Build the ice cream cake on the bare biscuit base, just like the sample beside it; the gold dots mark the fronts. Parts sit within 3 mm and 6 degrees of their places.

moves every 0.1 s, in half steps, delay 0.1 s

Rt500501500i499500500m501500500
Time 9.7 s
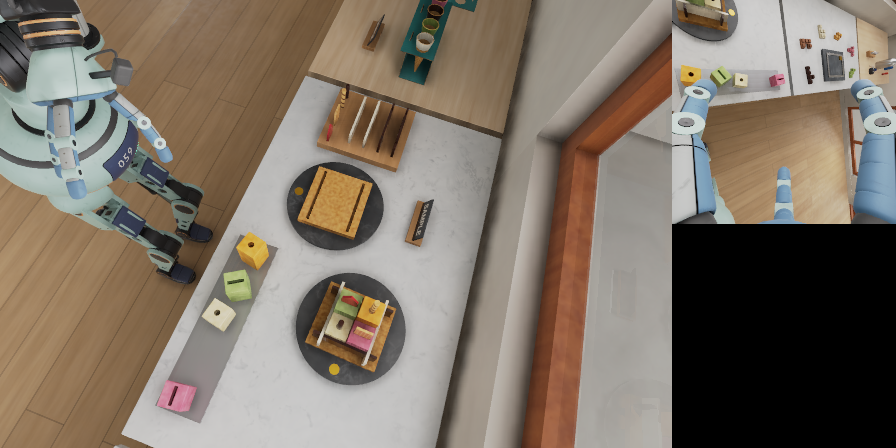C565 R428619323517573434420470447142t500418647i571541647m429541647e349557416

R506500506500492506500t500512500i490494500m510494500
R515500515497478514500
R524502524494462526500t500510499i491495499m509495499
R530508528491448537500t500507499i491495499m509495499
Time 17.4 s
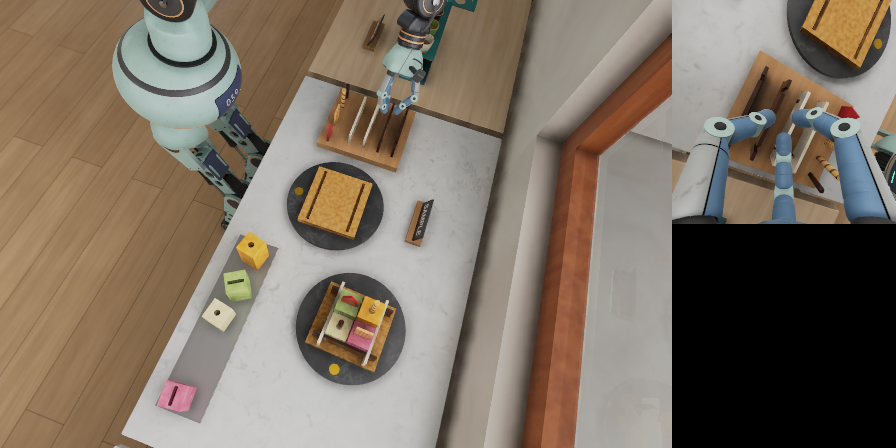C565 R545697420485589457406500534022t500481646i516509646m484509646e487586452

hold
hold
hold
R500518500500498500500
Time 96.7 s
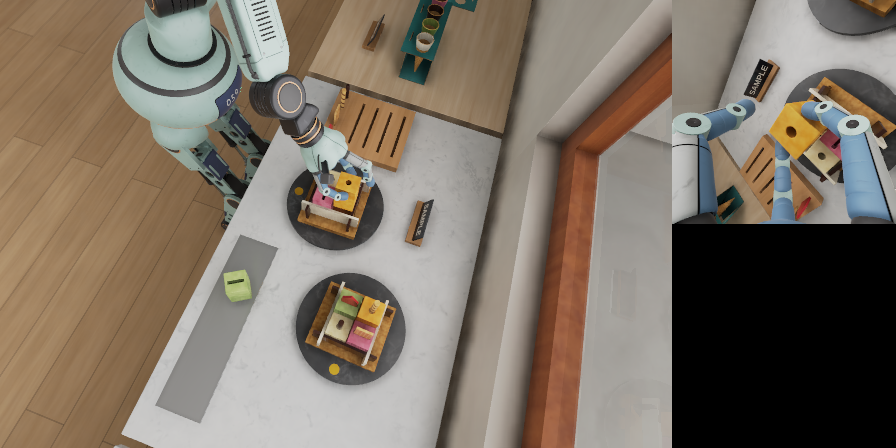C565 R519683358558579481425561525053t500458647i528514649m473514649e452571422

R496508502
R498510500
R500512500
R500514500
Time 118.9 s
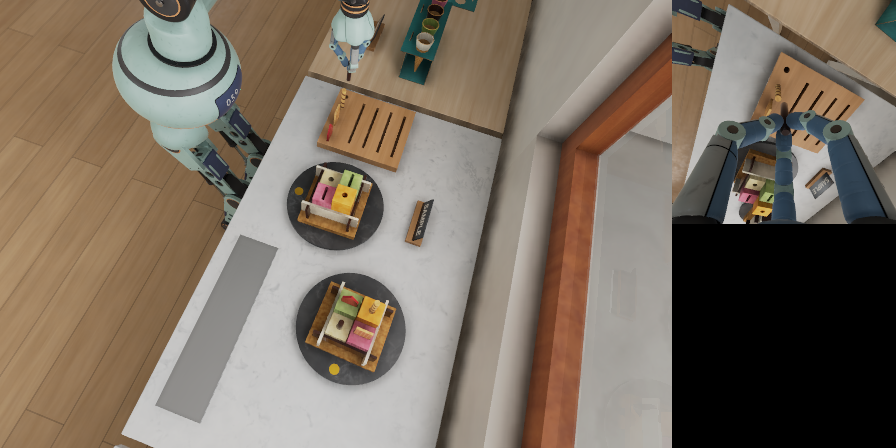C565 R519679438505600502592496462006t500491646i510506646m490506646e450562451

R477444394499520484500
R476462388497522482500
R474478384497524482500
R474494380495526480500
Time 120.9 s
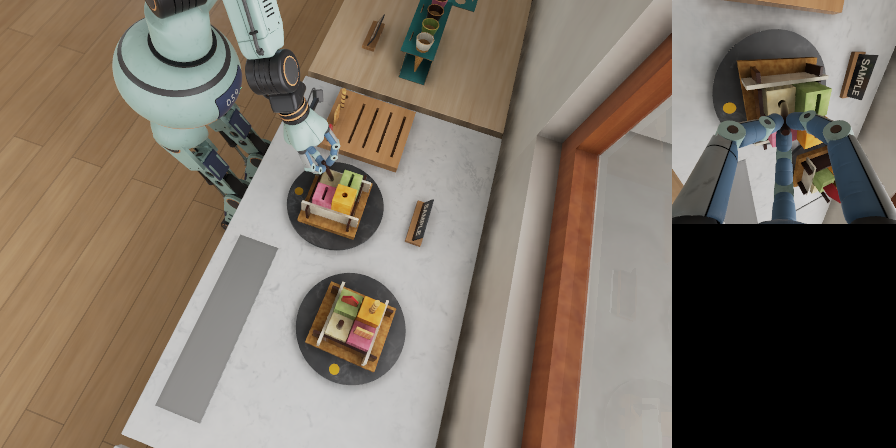C565 R504693375539591486559463428006t500491646i510506646m490506646e450567429

R502508500502500504500
R510504501507500515500
R516500497508500525500
R517500493508500529500
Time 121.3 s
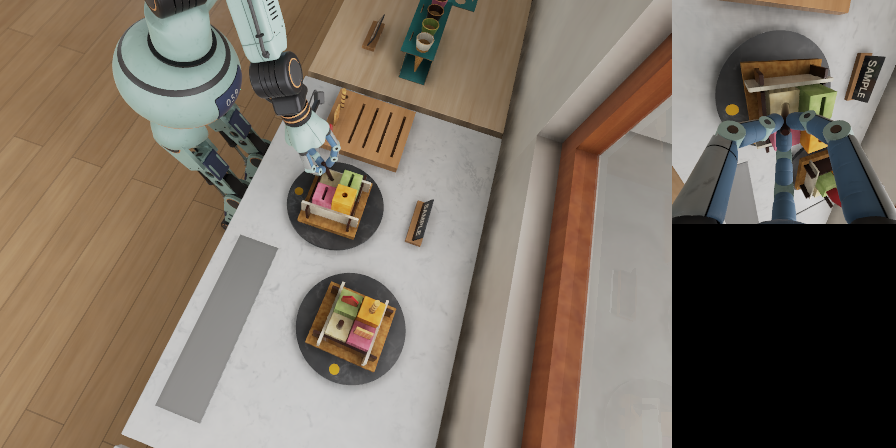C565 R504694375535593488561468427006t500490646i510506646m490506646e452568428

R510500495506500522500t500507496i489496494m509495495
hold
hold
hold
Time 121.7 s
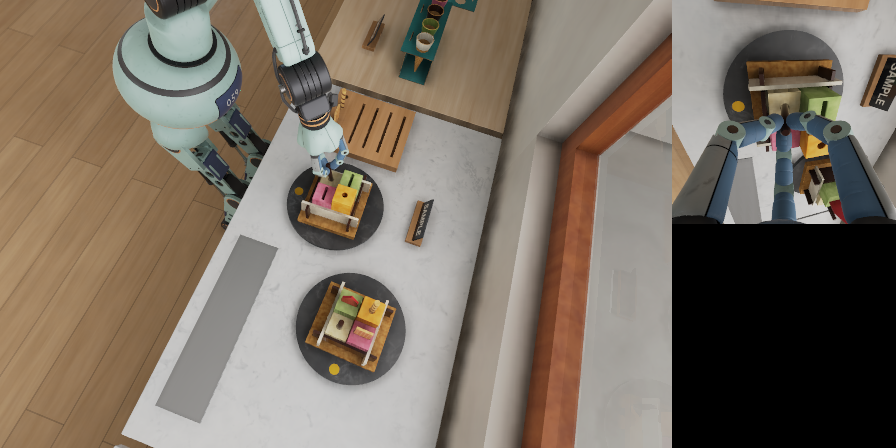C565 R506694374520598492565481426006t500491646i510506646m490506646e456570427

hold
R510504497505500514500
R518506495508502529500
R517508493508502527500
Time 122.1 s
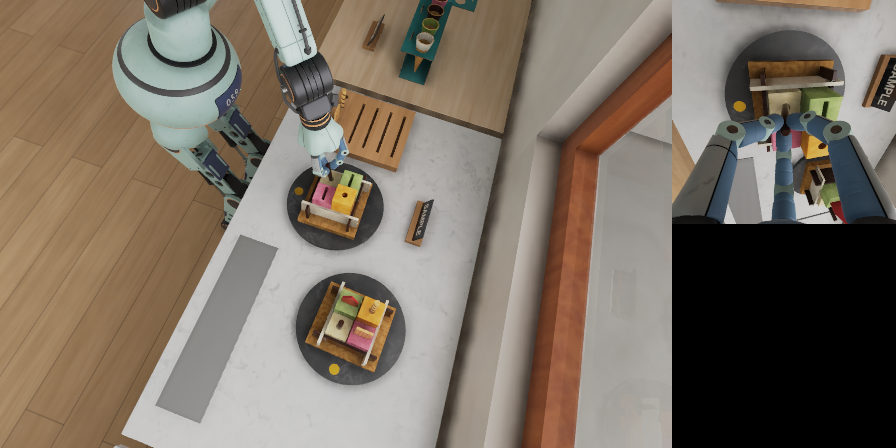C565 R507694374516598494566484426006t500491646i510506646m489506646e457572426

R510508495505500518500
R504508498503500510500
R502506500
R502504500500500502500
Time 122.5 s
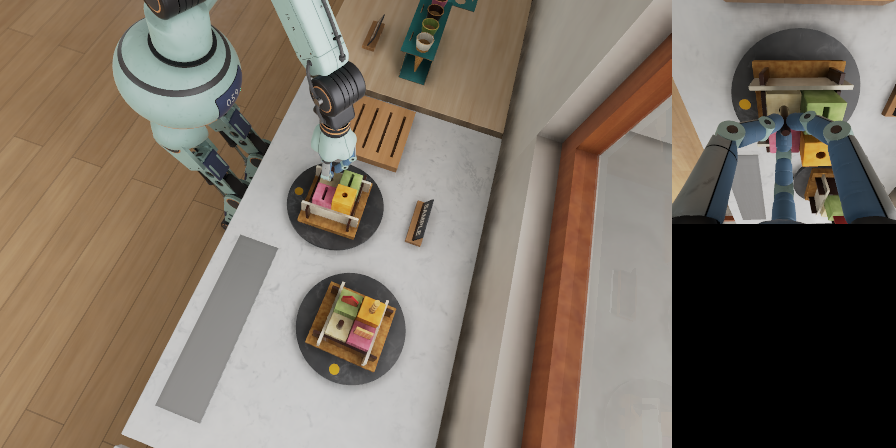C565 R509696373501600498566498425006t500491646i510506646m489506646e463576423

hold
R500500500
hold
Rt500505498i492496496m507496496
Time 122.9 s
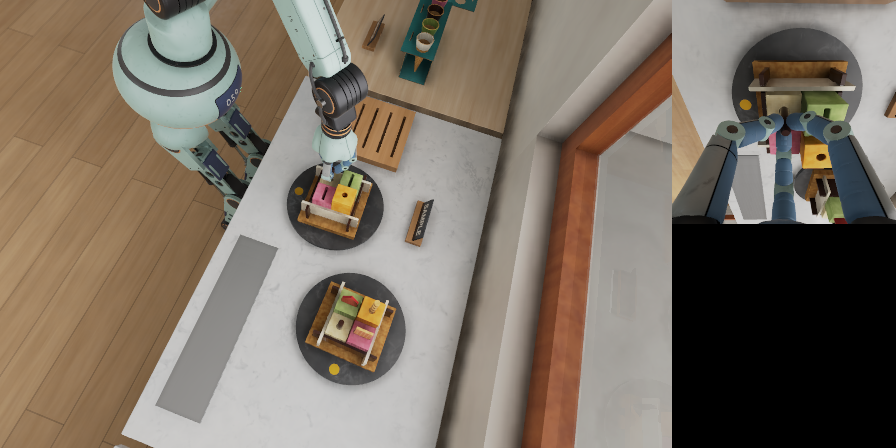C565 R509696373500600498566498425006t500491646i510506646m489506646e464577423

Rt500502499i497498499m503499499
Rt500499500i501501500m499501500
Rt500497500i503502500m497502500
Rt500495500i504503500m496502500
Rt500492500i506503500m494503500
Ri504502500m497502500
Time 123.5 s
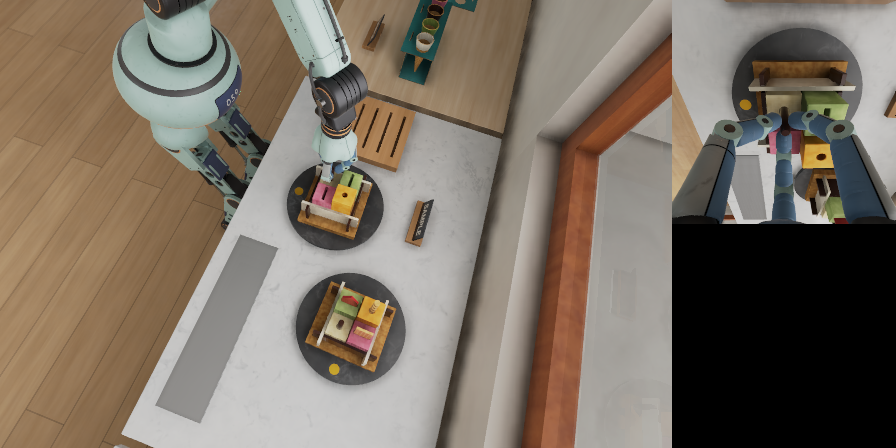C565 R509696373501600498566498425012t500487646i512508646m487507646e464577423

hold
Rm500500501
Rm500500501
hold
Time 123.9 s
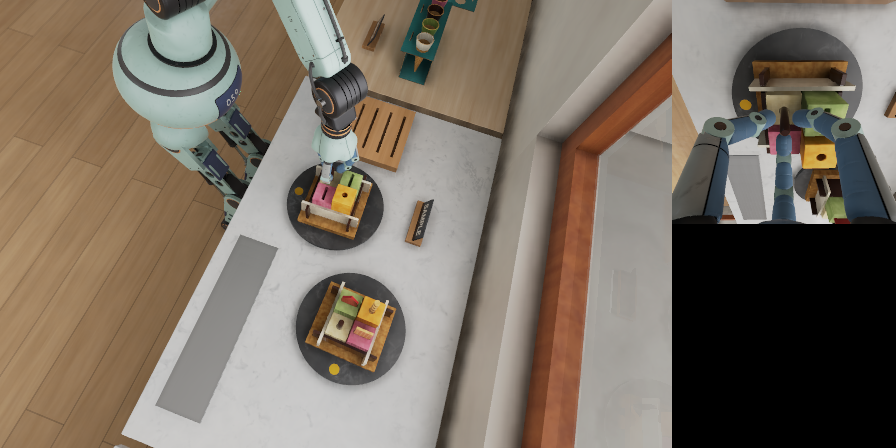C565 R509696373501600498566498425022t500481646i516510646m484509646e464577423

hold
R500496500
R500476500
R500458502500498502500
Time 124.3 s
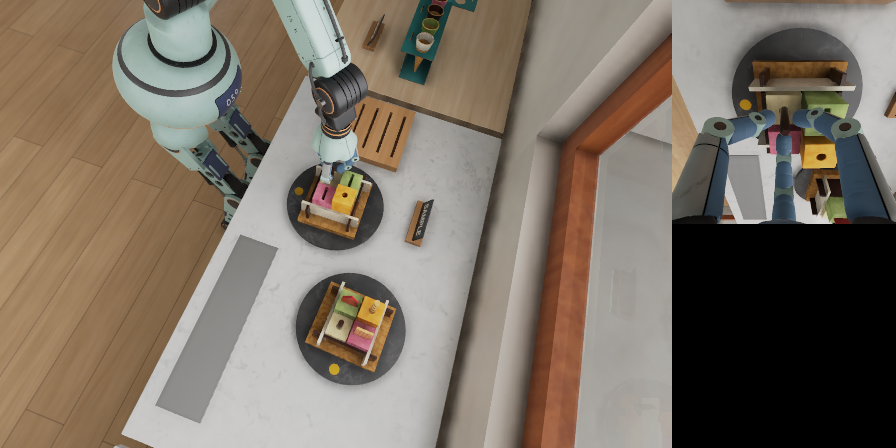C565 R509696373500600498566498425022t500481646i516510646m483509647e463576423

R501460518502484506500
R503474538505466514500
R508490559504448522500i500500501
R509504573502436528500
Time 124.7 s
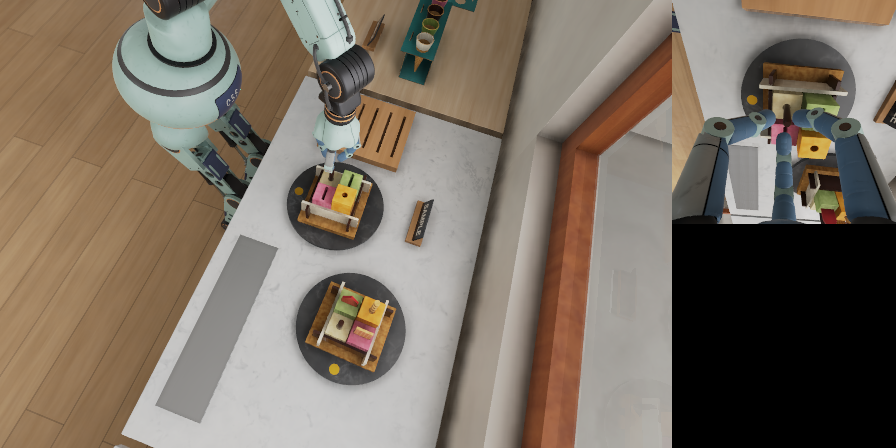C565 R509689377496600499575503434022t500481646i516510646m484509647e462574427

R506510581498430532500
R506512583494430532500
R506514585490430529500
R506518585488430527500
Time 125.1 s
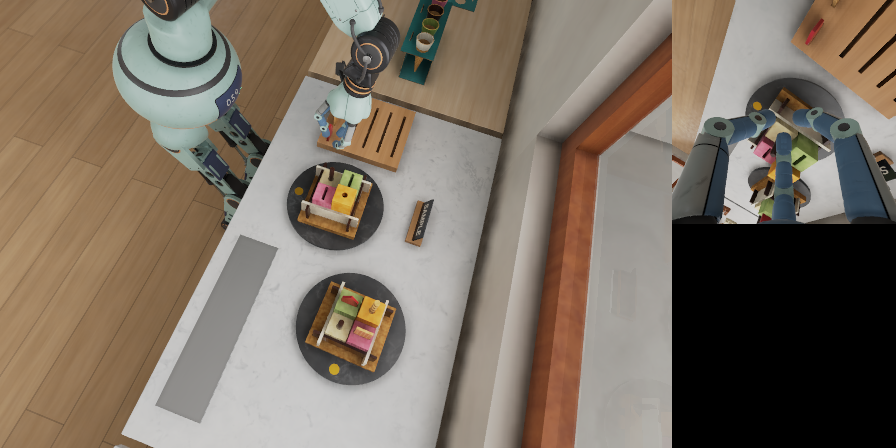C565 R511690396473596488596525485022t500481646i516510647m484509647e470575437

R504520588484430527500
R504522588480432525500
R504524590479434519500
R502526588479438515500
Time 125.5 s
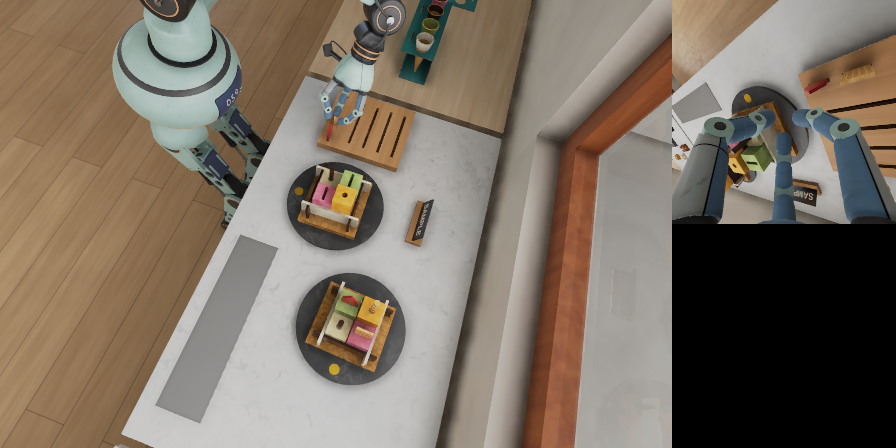C565 R512694412468587463587542524022t500481646i516510647m484509647e474575447

R501524574483454511500
R502522554490472505500
R502514530496486502500
hold
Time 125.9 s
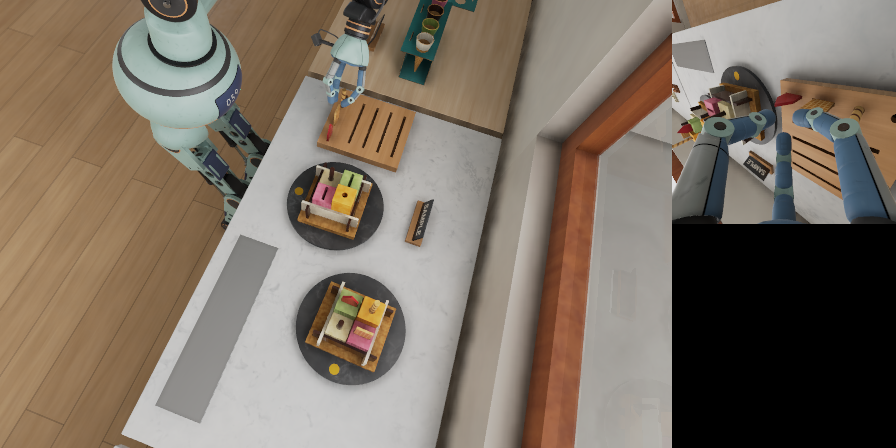C565 R513699429479579442570554548022t500481646i516510647m484509647e479578460

R500500500500500500500
hold
R500502500
R498516498
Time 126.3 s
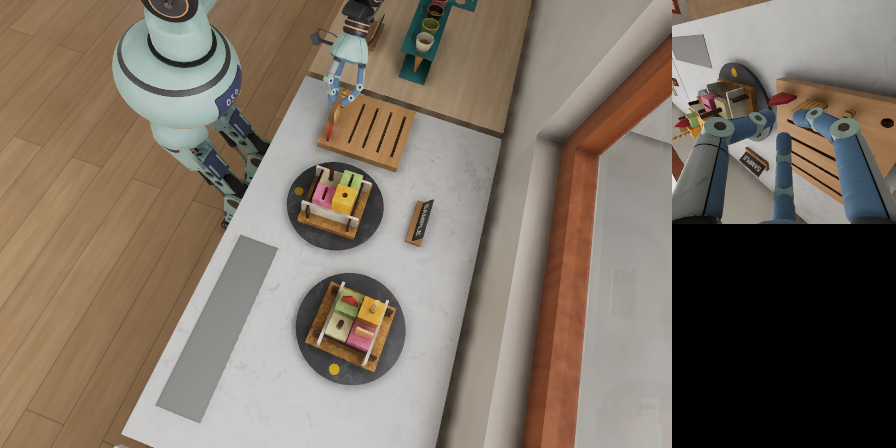C565 R513700429479578442569554548022t500481646i516510647m484509647e479578460

R498532496
R500540498
R500544500
R500536500
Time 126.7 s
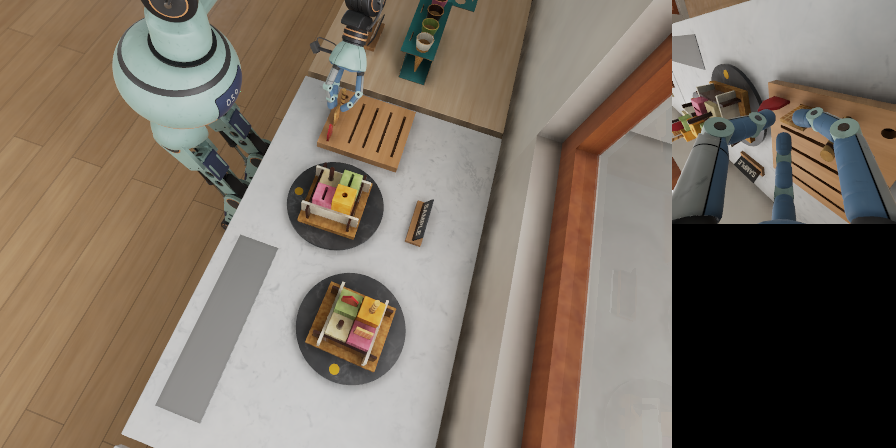C565 R513706429479578442569554548022t500481646i516510647m484509647e482581460

R500524500
hold
R500502500
hold
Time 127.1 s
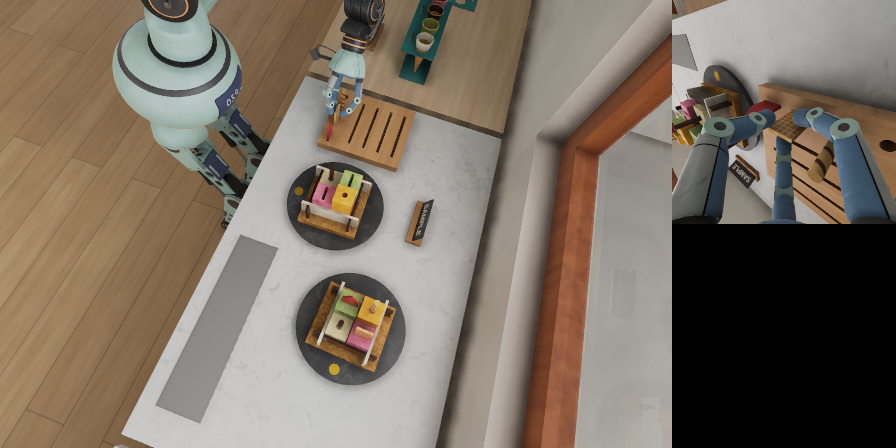C565 R513711429479578442569554548022t500481646i516510647m484509647e486585460

hold
Rt500504501i495497500m505497500
hold
Rt500504500i495497499m505497499
Rt500506500i495497500m505497500
Rt500506500i495497500m505497500
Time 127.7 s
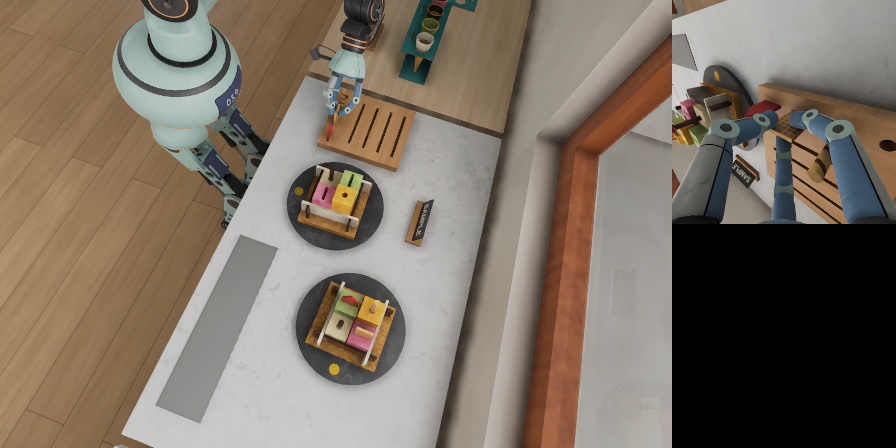C565 R513711429479578442569554548013t500485647i512507647m488507647e486585460

Rt500505500i495497500m501500500
Rt500506499i500500499
Rt500507499m500500499
Rt500503498i495498497m508496496
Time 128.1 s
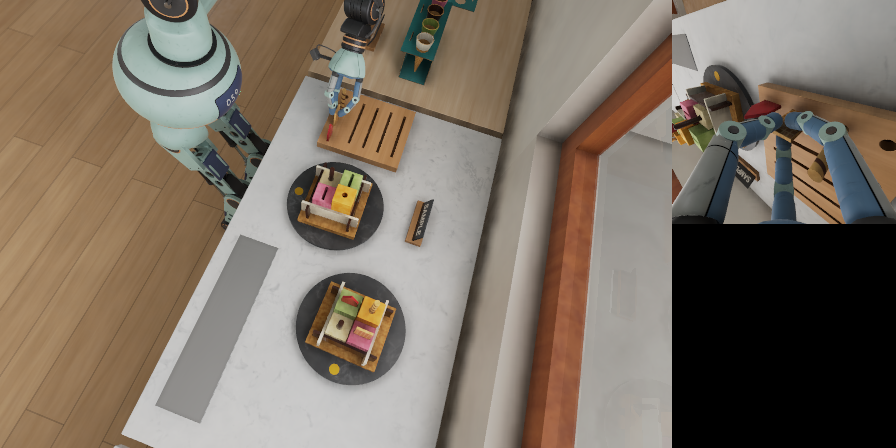C565 R513711429479578442569554548006t500491647i509505647m488507648e486585460

Rt500504497i490495496m513493494
Rt500506495i486492493m517490491
Rt500507496i489495494m515491492
R500498500m514493493
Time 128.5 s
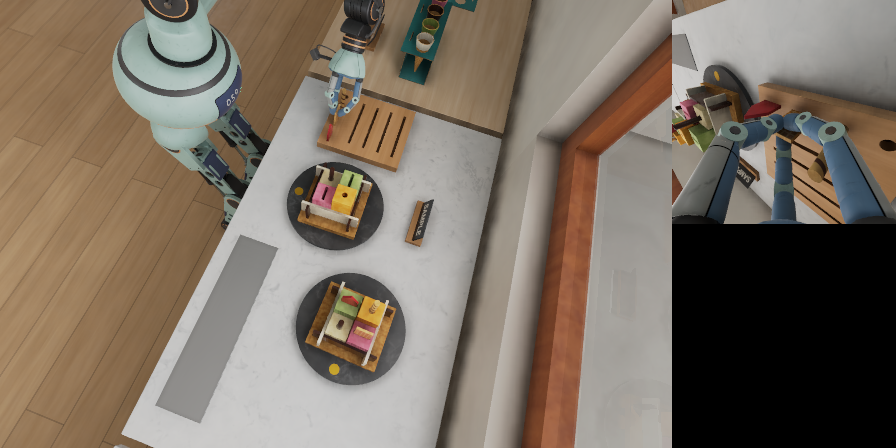C565 R513711429479578442569554548002t500492646i507503646m489506647e486585460

R500492500i490497495
R500482500
R498472500
R498464502
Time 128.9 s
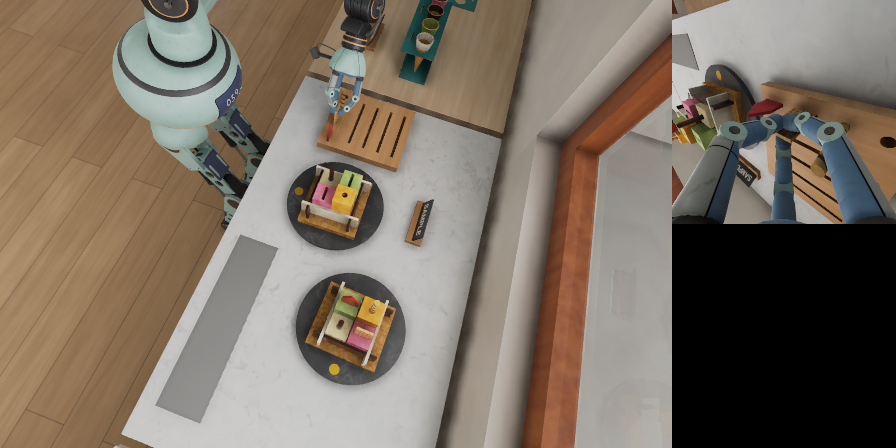C565 R513709429479578442569554548002t500492646i506502646m489506647e485583460

R500460500i489498494m513492492
R502468500
hold
R500498500
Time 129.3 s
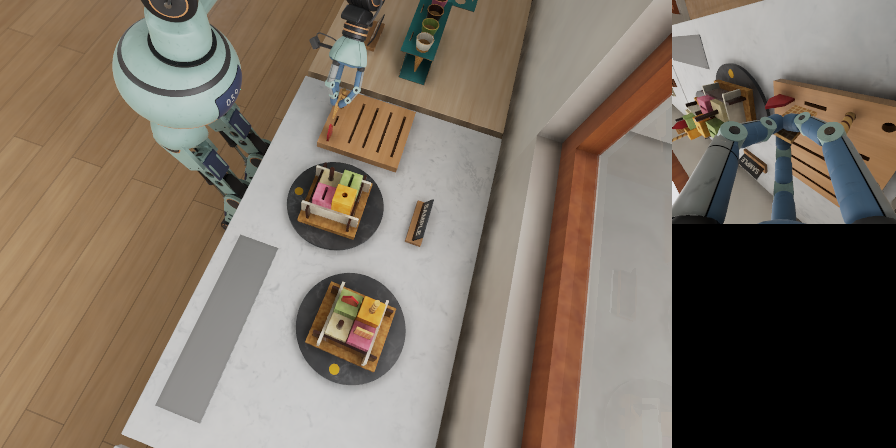C565 R513701429479579442569554548002t500492646i506502646m489505647e480579459

hold
hold
R501480492
R499456480t499507497i489499495m513491492
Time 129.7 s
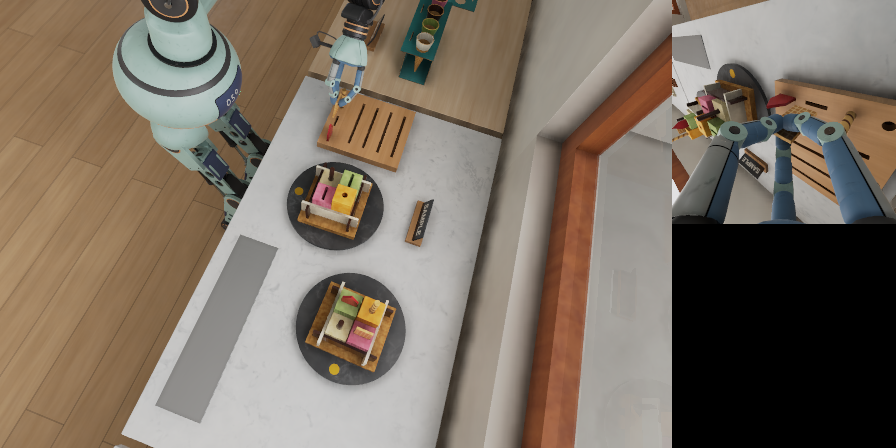C565 R513699428479578442569554548002t500492646i506502646m489505647e478578459

R497436460502500502500
R496426438506500504500
R496430418508498507500
R495444405510498507500
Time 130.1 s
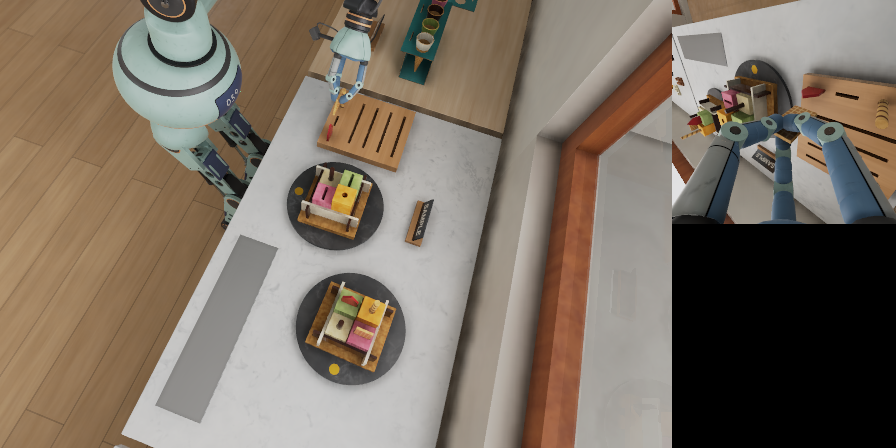C565 R512686418478580444568554550002t500492646i506503646m489505647e470572455

R495454395511498509500
R495466391511498509500
R496478389511496511500
R496488389511496511500
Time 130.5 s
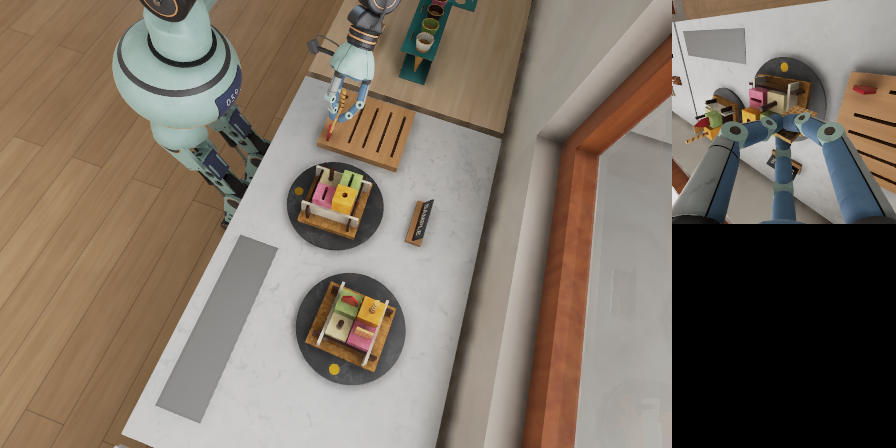C565 R510677392473584452563553557002t500492646i506503646m489505647e464569444

R494498385511496511500
R494508385511496511500t499506497i489500495
R495526395509496511500
R496542408509498509500
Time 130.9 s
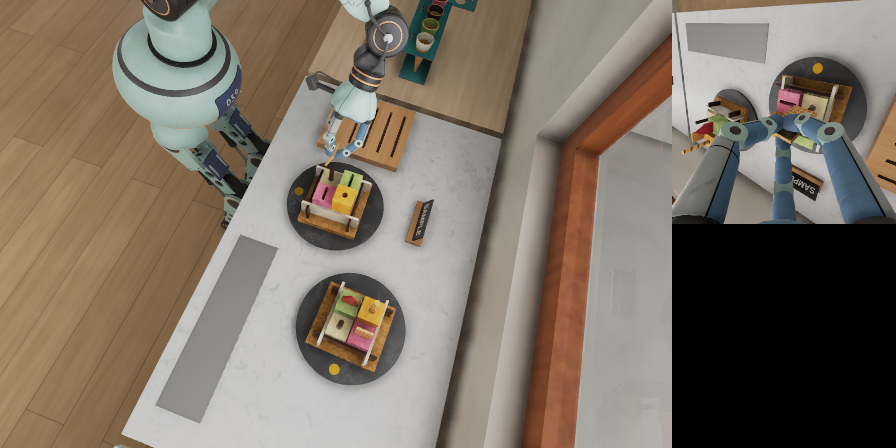C565 R508679368467585460557552563002t500492646i506503646m489505648e469576432

R498550442506498504500t500508496i490495494m514493492
R498548476502498502500
R500530496
hold
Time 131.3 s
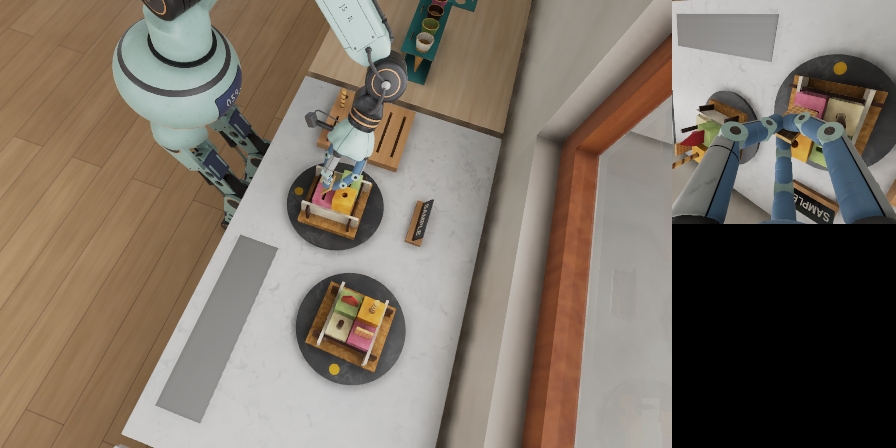C565 R507687360465586463556551565001t500492646i506502646m489506647e473582425

hold
hold
R500506498
R500512498502498500500
R502512498
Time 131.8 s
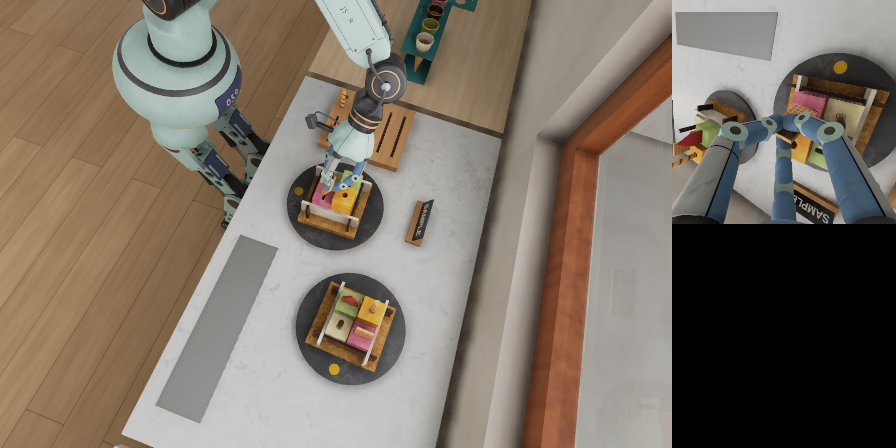C565 R508689360465586462555551566001t500492646i506502646m490506647e474583425

R506508498
R506508498
R502506498500500496500
R494504498497500484500
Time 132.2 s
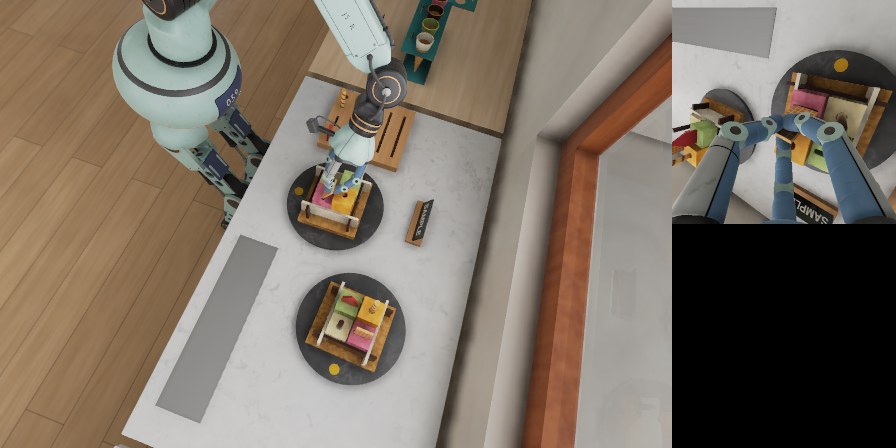C565 R508691359465586463555551566001t500492646i506502646m490506647e475584424

R484500499492500475500
R486498501493500481500
hold
hold
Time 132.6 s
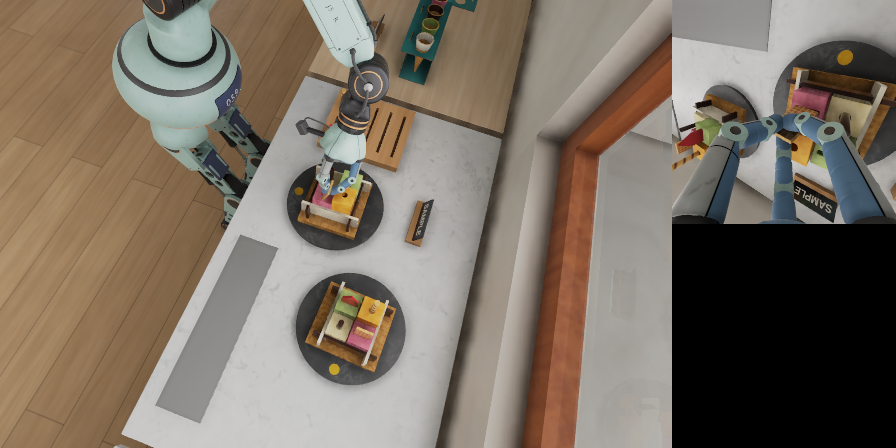C565 R507691359477588459561546564001t500492646i507502646m490506647e470579426

R502500500500500500500m513491492
R500500502498500498500
R492502505489498487500
R485506509480498477500
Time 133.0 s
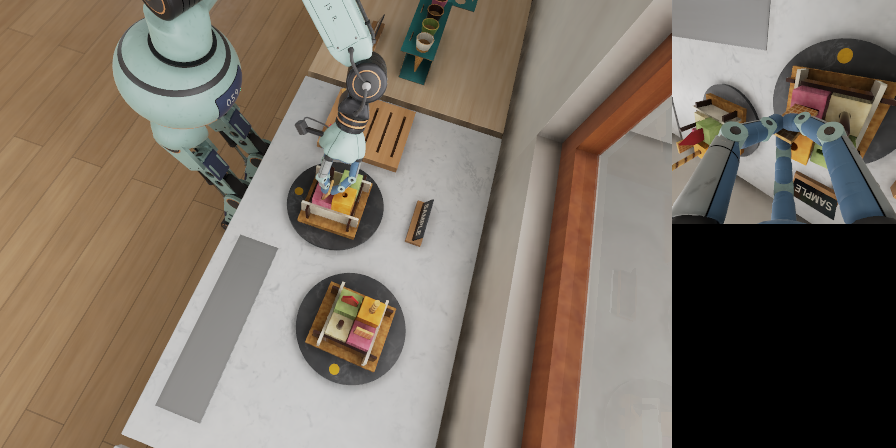C565 R507691359479588458562546564001t500492646i507502646m489505647e468577427

R485508515478500476500
R489510517479500483500
R495512512487502491500
R500512506492502495500
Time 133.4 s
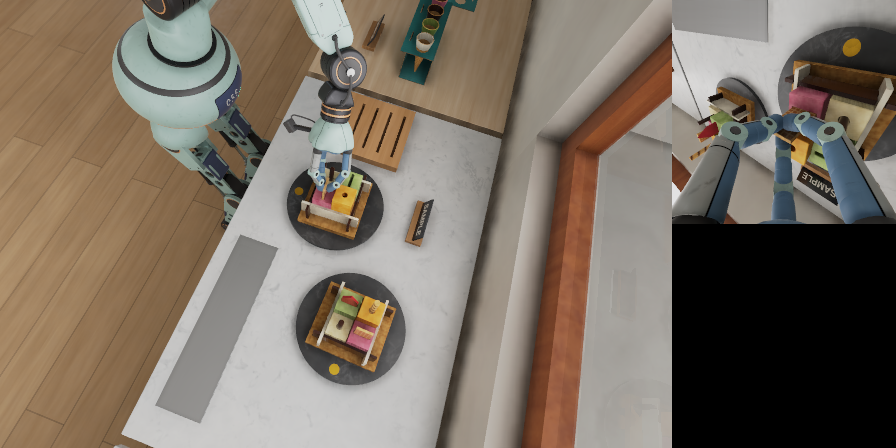C565 R504692362491583445568545558001t500492646i506502646m489505647e466574431

hold
hold
hold
hold
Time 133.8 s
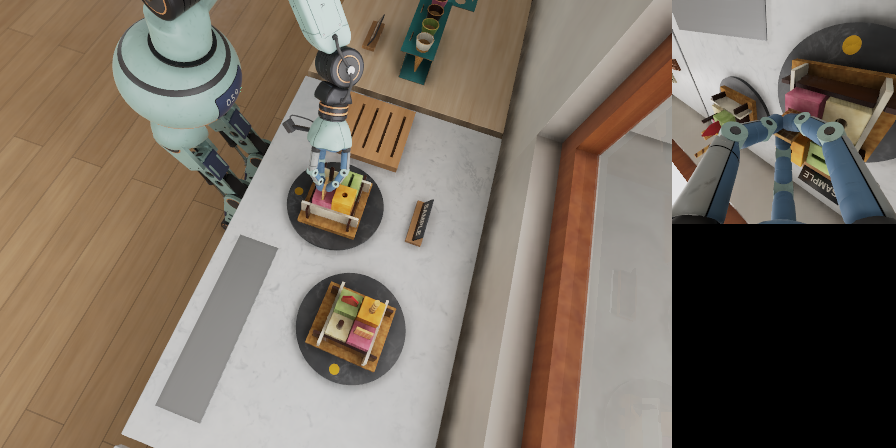C565 R504694362492581442569546555001t500492646i506502646m489505647e466575431

Rt500506497i492496496m510494495
Rt500502499i497499499m504498498
Rt500499500i501501500m499500500
Rt500497500i503502500m497501500
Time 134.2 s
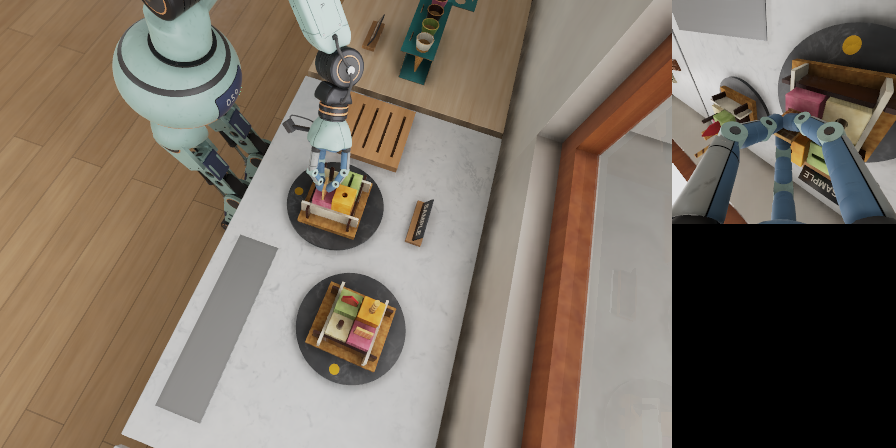C565 R504694362492581442569546555003t500492647i507502646m488506648e466575431

Rt500495500i504503500m496502500
Rt500490500i508506500m493505499
Rm496504499
Rt500495500m498502499
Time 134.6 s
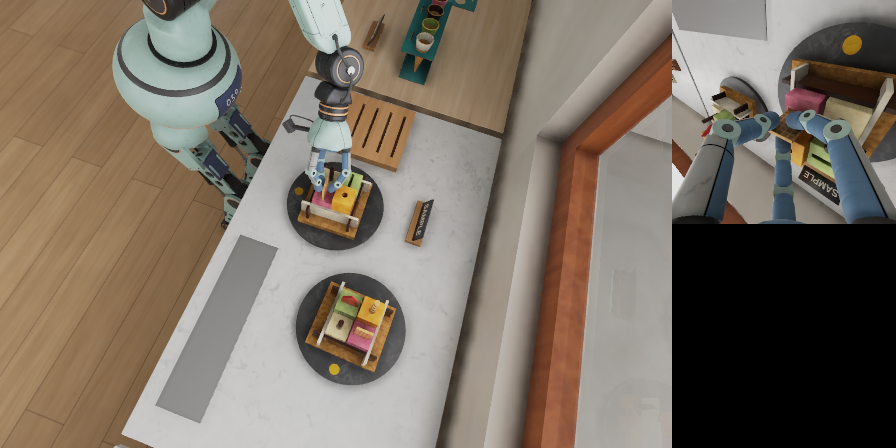C565 R504694362492581442569546555016t500484647i512506646m483509647e466575431

hold
Rm501500500
hold
R498500500
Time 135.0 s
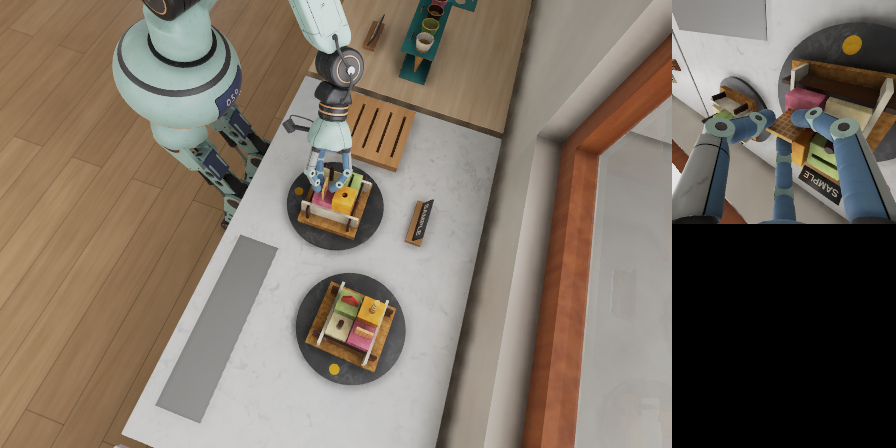C565 R504694362492581442569546555022t500481647i516509646m483510647e466575431

hold
hold
R498496502
R498474502
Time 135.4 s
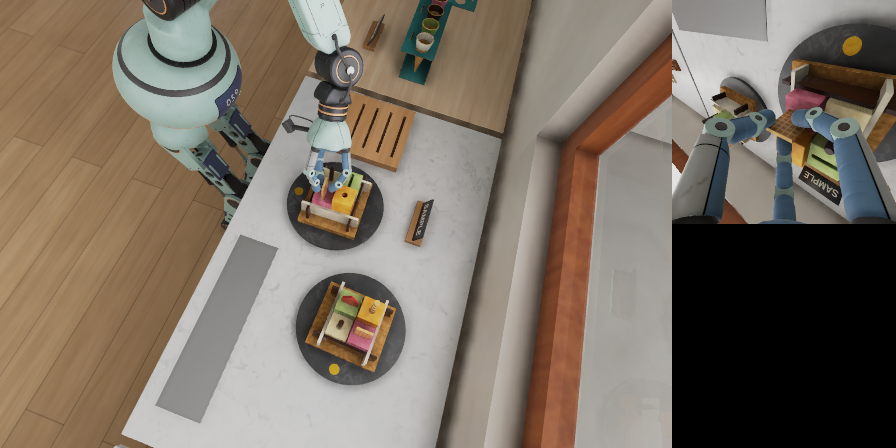C565 R504694362492581442569546555022t500481647i516509646m483510647e466574431

R500452502500502500500
R503448512504510498500
R506458528508520499500
R512478557514540497500
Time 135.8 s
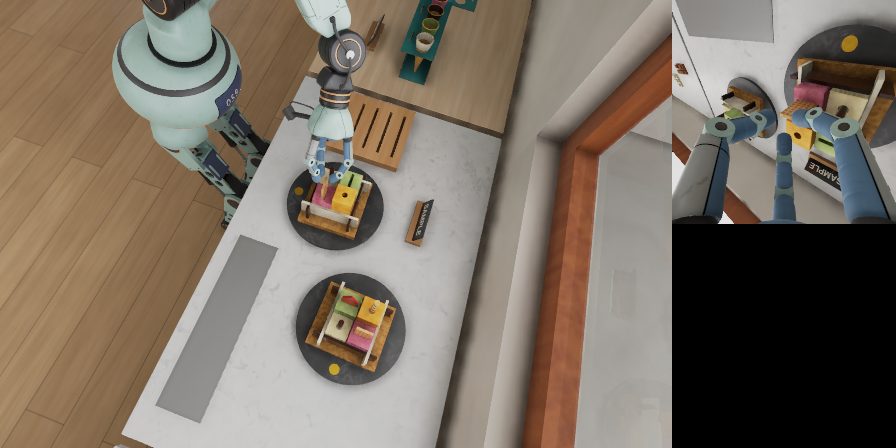C565 R504684366489583445574544551022t500481647i516509646m483510647e461570435

R516494583521556493500
R519506596523564490500
R519510600523568486500
R517514601523568484500
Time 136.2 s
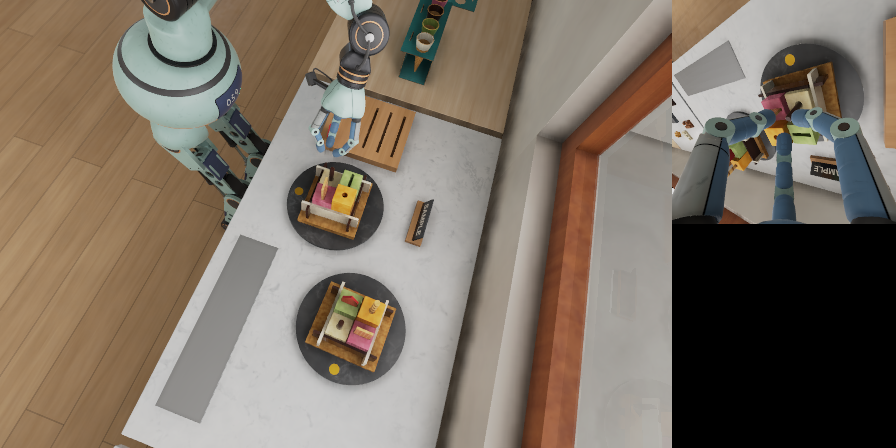C565 R508684386476591467593531518022t500481647i516509646m483510647e464571438

R515516601521568481500
R517518601517568479500
R515518601513566479500
R513520601512566477500
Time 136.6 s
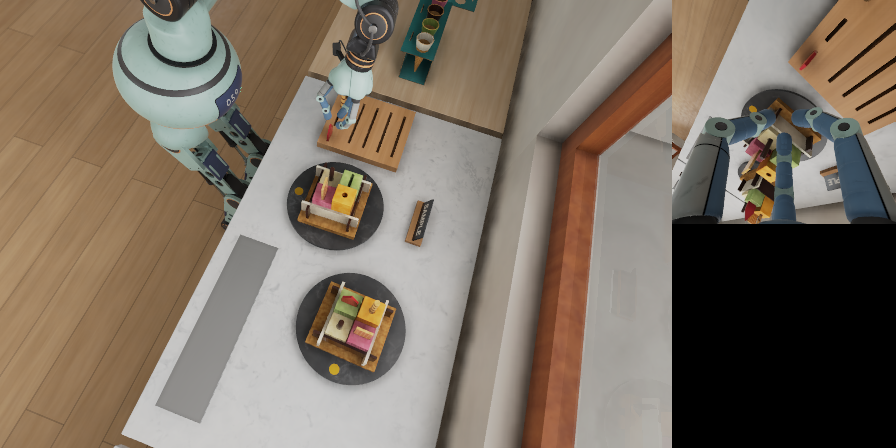C565 R512688409480597490595517473022t500481647i516509646m483510647e464570441

R515524603510566475500
R515526605506562476500
R513528603502558476500
R510528583501544482500
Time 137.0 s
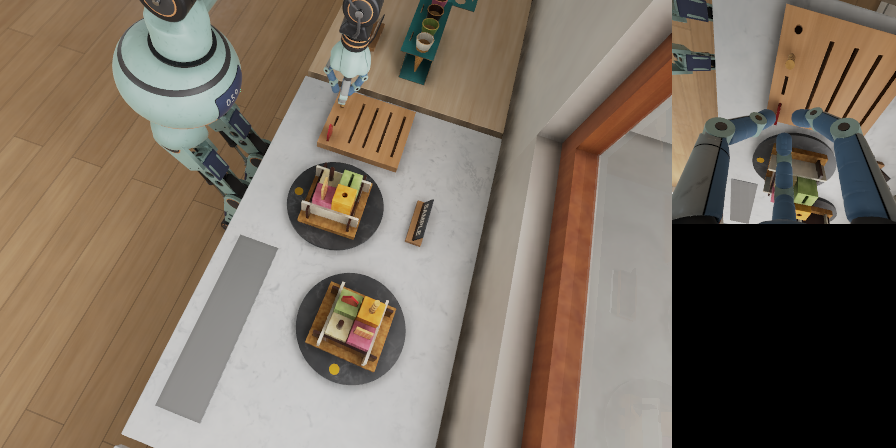C565 R516692429494600499578504437022t500481647i516509646m483510647e462568446

R508526561501528488500
R504516532500514494500
hold
hold
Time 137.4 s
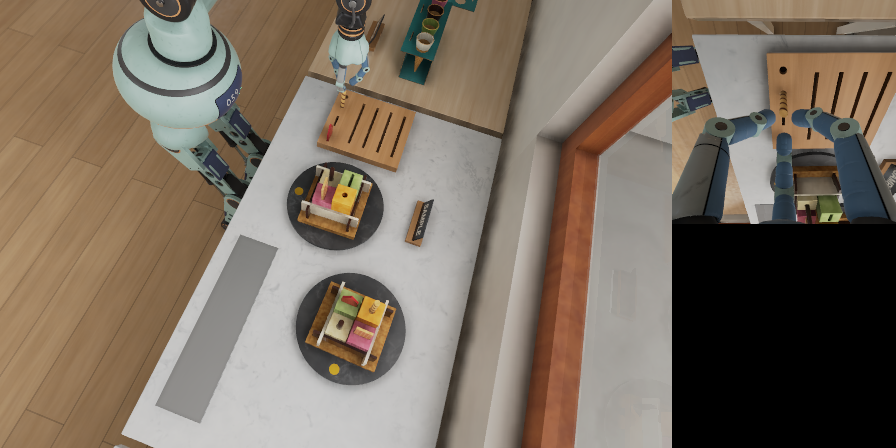C565 R518697440501600499565499424022t500481647i516509646m483510647e462567450

hold
hold
R500514500
R500528500
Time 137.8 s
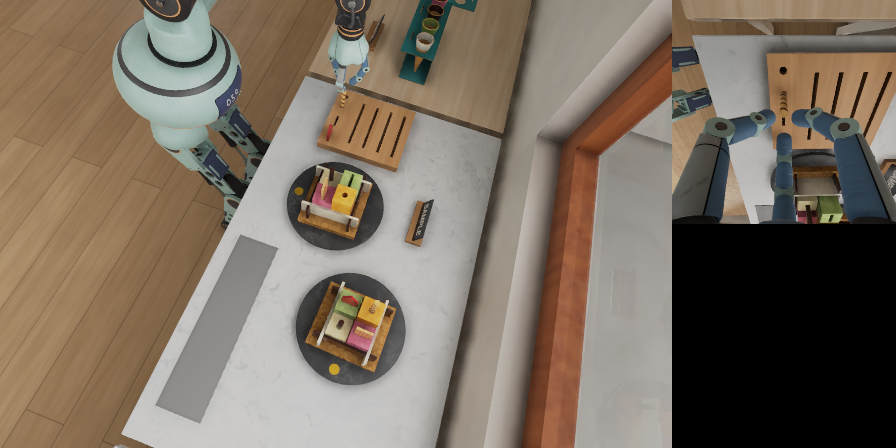C565 R518697440501600499565499424022t500481647i516509646m483510647e462567450

R500534500
R500534500
R500528500
R500518500
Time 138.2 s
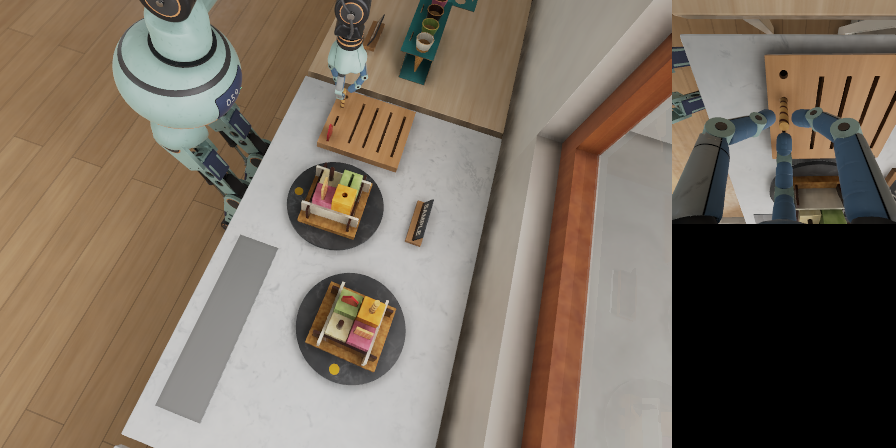C565 R518705440501600499565499424022t500481647i516509646m483510647e468571449

R500510500
hold
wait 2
Rt500505500i496498501m505497500
hold
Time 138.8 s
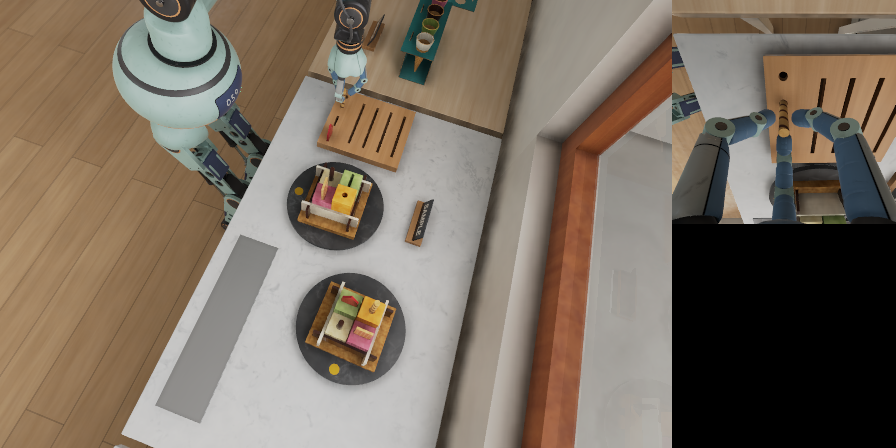C565 R518706440501600499565499424022t500481647i516509646m483510647e469572449

Rt500505500i496498500m505497500
Rt500505500i494497500m505497500
Rt500505500m505497500
Rt500505500i495497500m505497500
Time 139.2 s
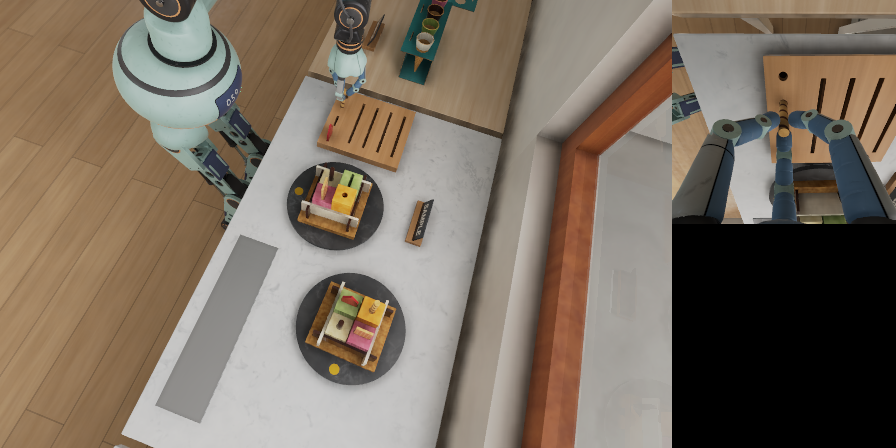C565 R518706440501600499565499424009t500488647i511506647m489507647e469571449

Rt500502498i496498497m504497497
Rt500505496i492495494m508495494
Rt500508495i488493492m512493492
hold
